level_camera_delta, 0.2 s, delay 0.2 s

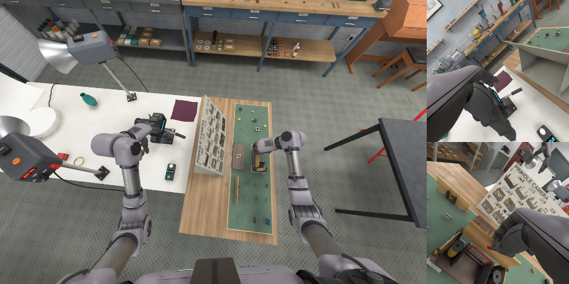R 265 790 241, -3 100 4, -100 -3 0, 0, tips 15 40 125, 21 55 126, 5 53 125, -12 43 56, -28 40 51. L -286 620 251, 0 100 0, -29 0 -96, 96, tips 15 12 123, 26 -105 124, 5 -106 125, -16 -106 122, -40 -102 103. Base. Head -3 69. Camera 939, 0 93 36, 100 0 0

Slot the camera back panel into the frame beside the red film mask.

R500510501500500500500t502511497i500494498m500494497r500500500l500499501
